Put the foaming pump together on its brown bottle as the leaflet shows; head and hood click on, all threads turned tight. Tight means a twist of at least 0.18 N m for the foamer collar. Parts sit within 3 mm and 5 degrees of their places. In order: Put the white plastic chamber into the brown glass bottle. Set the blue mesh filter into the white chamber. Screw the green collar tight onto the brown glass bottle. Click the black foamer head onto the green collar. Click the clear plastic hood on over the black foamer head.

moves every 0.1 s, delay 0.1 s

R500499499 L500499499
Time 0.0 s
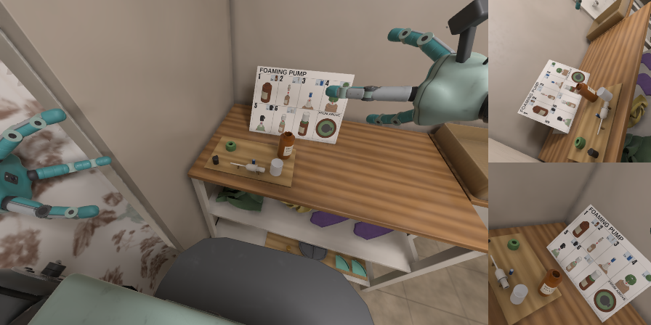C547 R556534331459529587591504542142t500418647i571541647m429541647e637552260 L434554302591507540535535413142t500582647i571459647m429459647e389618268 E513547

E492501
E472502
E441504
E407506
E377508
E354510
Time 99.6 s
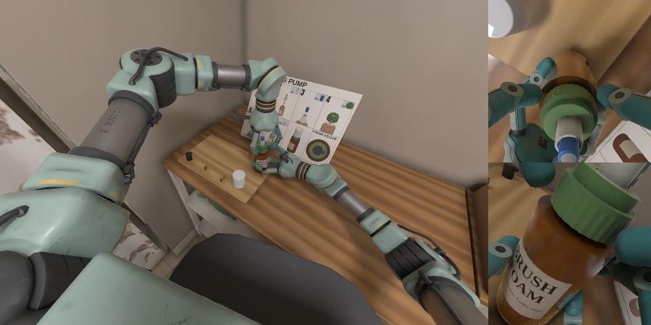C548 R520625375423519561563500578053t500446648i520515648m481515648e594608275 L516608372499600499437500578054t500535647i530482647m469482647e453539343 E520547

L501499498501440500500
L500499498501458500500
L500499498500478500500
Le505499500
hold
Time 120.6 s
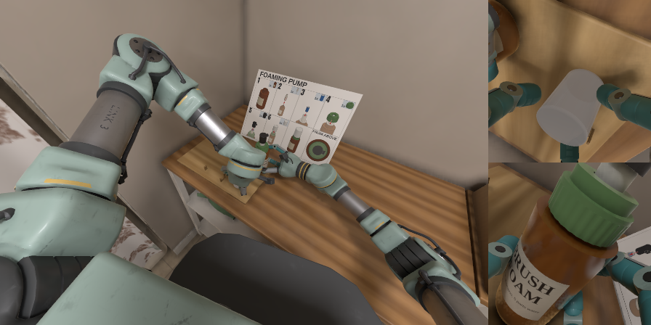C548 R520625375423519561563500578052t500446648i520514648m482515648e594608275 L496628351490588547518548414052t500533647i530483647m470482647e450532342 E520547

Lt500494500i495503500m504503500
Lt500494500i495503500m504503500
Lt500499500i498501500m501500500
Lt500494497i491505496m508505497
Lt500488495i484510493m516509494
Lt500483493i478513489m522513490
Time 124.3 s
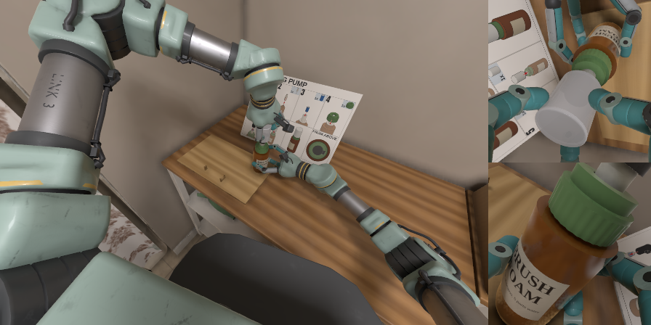C548 R520625375423519561563500578052t500446648i520514648m482515648e594608275 L516590370512590541471543414041t500527646i525486646m474485646e444511334 E520547

L500516499
L500512498
L500511498
L500510498
L500509499
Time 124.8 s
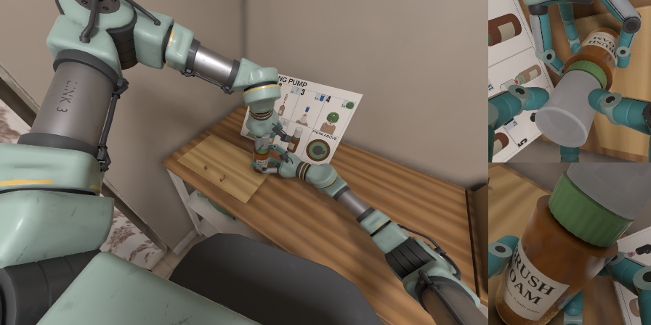C548 R520625375424519561563500578052t500446648i520514648m482515648e594608275 L516597370512590541471543414041t500526646i525485646m474485646e445516337 E520547

hold
hold
hold
L500503500
L500499499t500488495
L500496499
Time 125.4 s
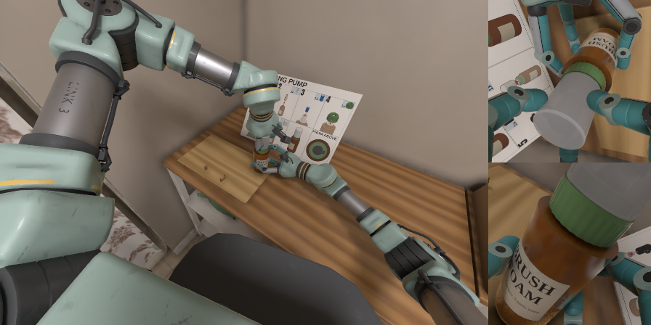C547 R520625376424519561563500578052t500446648i520514648m481515648e594608275 L516598371512590542471543415041t500525645i524484646m473484646e445516337 E520547

L500493499
L500493499m523511490
hold
hold
hold
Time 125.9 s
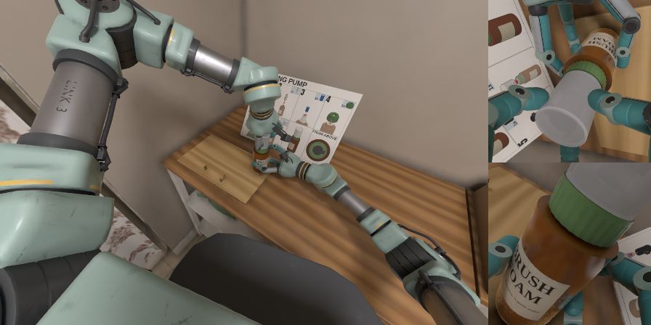C548 R520625375423519561562500578052t500446648i520514648m482515648e594608275 L516597370512591541471542414041t500527646i525486646m474485646e445515336 E520547

hold
L500499499
L500501499
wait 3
Rt500499500i506504500m492504500
Rt500486499i507504500m493504499
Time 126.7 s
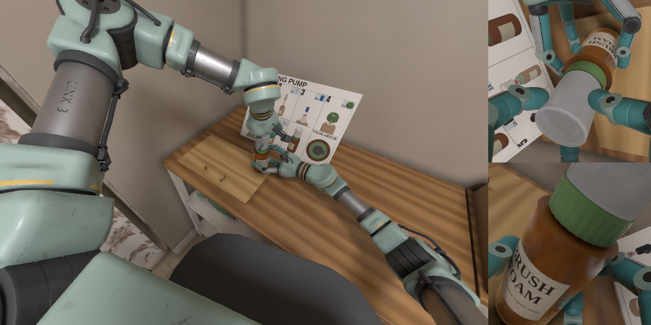C548 R520625375423519561563500578052t500446648i520514648m481515648e594608275 L516597370512590541471543414041t500527646i525486646m474485646e445516337 E520547

Rt500481497m494503499
Rt500481496i508503499m493503499
Rt500491499i503500500m496501500
Rt500499501i501499499m498499500 Li478509491m522510490
Rt500501502i499498500m499497500
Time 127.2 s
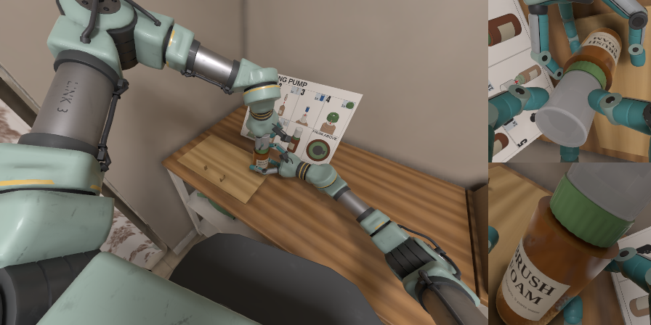C548 R520625375423519561563500578078t500426645i528518647m473519647e594608275 L516597370512590541471543414041t500526646i525486646m474485646e445516337 E520547

Rt500499502m500497500
Rt500497501
Rt500496500i500499500
Rt500496500m500498500
Rt500497499m500497499
Rm501497499
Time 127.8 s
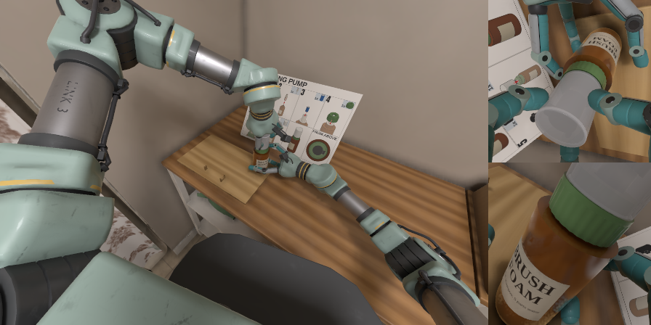C548 R520625375423519562563500578079t500422646i528516647m472516647e594608275 L516597370512591541471542414041t500526646i525485646m474485646e445516337 E520547

R500498498m501497499 Lt500490497i483507494m518507493
R505496496m501497499 Lt500497499i494502498m506503498
R512494492 L500497499t500501500i501500500m499500500
R524490483m501498500 Lt500502500i502499500m498499500
R534485474 L500495499t500503500i503498500m498498500
R540479468m500502501 L500490498t500504500i503498500m497498500
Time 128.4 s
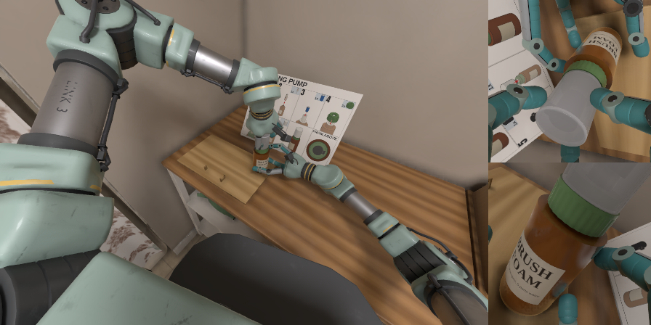C548 R525623372424519562563500578078t500422646i528516647m473514646e597608272 L516597370512591541471543414046t500529646i527484647m471484646e445516336 E520547

R539474468 L500482498t500514500i510494500m490494500
R530475474m499502500 L499471497t500520500i515492500m485491500
R520481482 L496463493t500516500m488493500
R510489490 L489465481i509495500
L481475467
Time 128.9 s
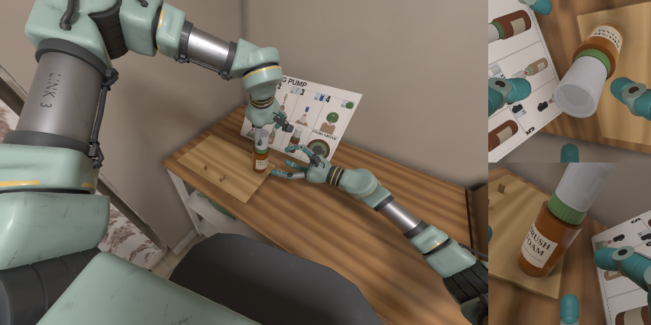C547 R539615361424519562563500578079t500421646i528516647m472516647e614602261 L515585368512590541471543414081t500549646i542476647m457475647e442509333 E520547

L476484457
L475488456
L479491464
L485494474
L492496486
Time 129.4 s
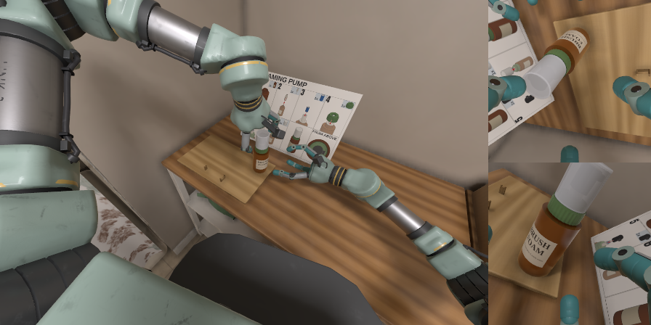C547 R540614361423519561563500578079t500421646i528516647m472516646e615602261 L506580353512590541471543415083t500549646i543475647m457475646e434503329 E520547

hold
hold
hold
hold
R499498498
hold
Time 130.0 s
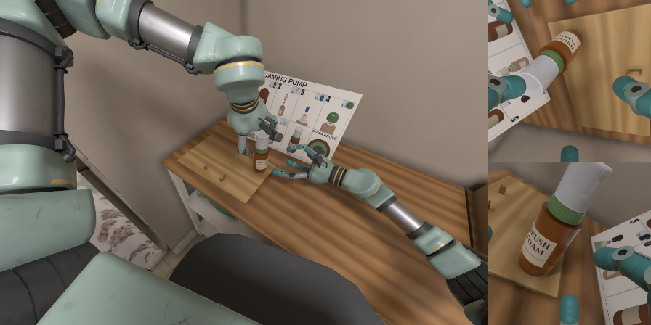C547 R539614361423519561563500578079t500421646i528516647m472516646e614602261 L505580351512590541471543414083t500549646i543475647m457475646e432502327 E520547

hold
hold
hold
hold
hold
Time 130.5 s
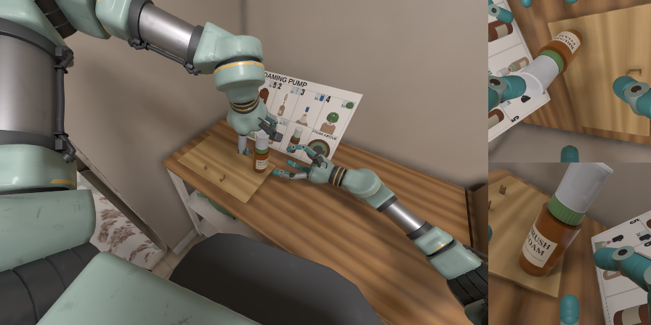C547 R539614361423519561563500578079t500421646i528516647m472516646e614602261 L505580351512590541471543414083t500549646i543475647m457475646e432502327 E520547

hold
hold
hold
hold
hold
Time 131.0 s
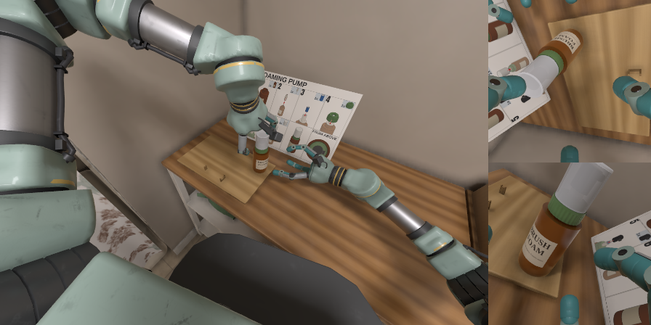C547 R539614361423519561563500578079t500421646i528516647m472516646e614602261 L505580351512590541471543414083t500549646i543475647m457475646e432502327 E520547

done
